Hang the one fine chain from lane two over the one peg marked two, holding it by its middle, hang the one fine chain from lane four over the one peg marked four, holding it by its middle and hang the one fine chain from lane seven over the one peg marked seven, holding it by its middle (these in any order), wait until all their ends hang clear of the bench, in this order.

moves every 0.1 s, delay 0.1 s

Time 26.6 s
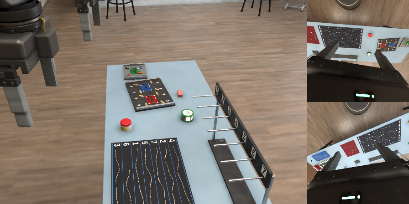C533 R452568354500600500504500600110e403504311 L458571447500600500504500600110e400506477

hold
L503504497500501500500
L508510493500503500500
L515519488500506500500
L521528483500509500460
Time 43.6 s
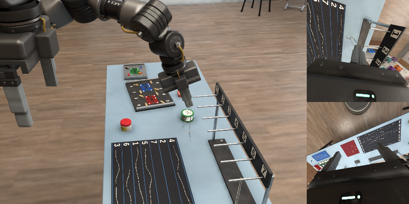C533 R452568354500600500504500600110e403504311 L526628441534594504593466511000e449554466

L505499500
L511499501
L516500502
L519501502
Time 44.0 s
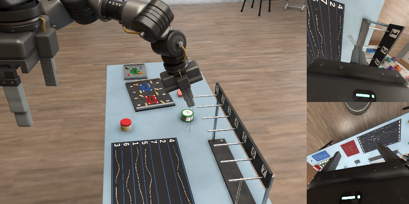C533 R452568354500600500504500600110e403504311 L528627441534594504593466511000e449555464

L521501503
L521500503
L518499503
L513499501501500499510
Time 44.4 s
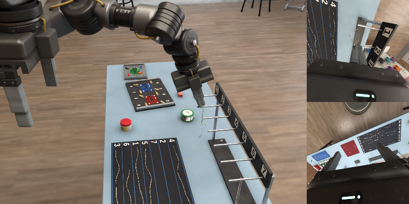C533 R452568354500600500504500600110e403504311 L537628442533594503594466511000e452560453

L507499500500500499509
hold
hold
hold
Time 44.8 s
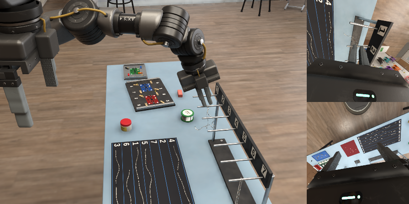C533 R452568354500600500504500600110e403504311 L540628442534594503593466511008e454563447

hold
hold
hold
L492498499500499501500
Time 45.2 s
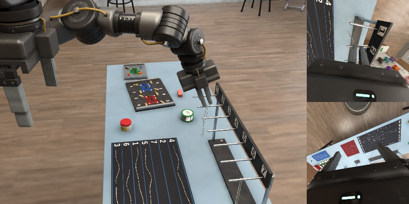C533 R452568354500600500504500600110e403504311 L540628442534594503593466511008e454563447

L482497497
L472495491500500501500
L464497484500501502505
L466507475500501503500
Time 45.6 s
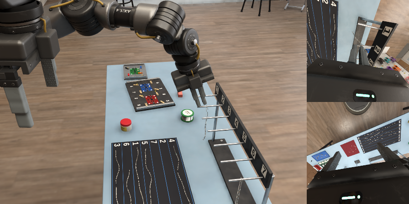C533 R452568354500600500504500600110e403504311 L534627440533594504594467512008e452558456

L472521467500500503500
L483534464500500504500
L492541466499500504500
L499546471499500504500
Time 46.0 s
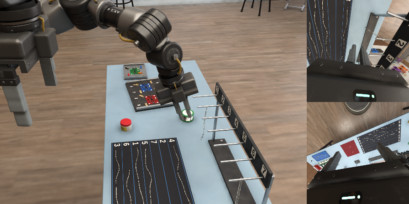C533 R452568354500600500504500600110e403504311 L522634429530595504595470511013e451559459

L502547475499500504500
L503548479500500503500
L505548482500500503500
L506547486
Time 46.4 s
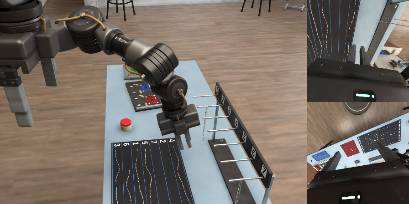C533 R452568354500600500504500600110e403504311 L523653418524597503596476511013e455572448

L507542489499500502500
L506535494
L505529497500500501500
L504521500
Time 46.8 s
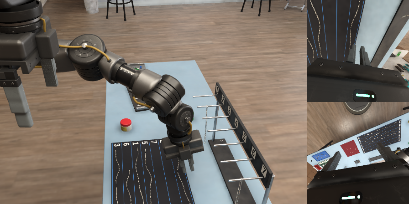C533 R452568354500600500504500600110e403504311 L525671413521598502597479512013e456587435

L503513499
L502506500
hold
hold
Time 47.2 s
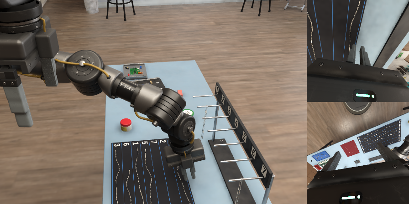C533 R452568354500600500504500600110e403504311 L526677413520598503597479512013e455594429

hold
hold
L499508500
L498515500
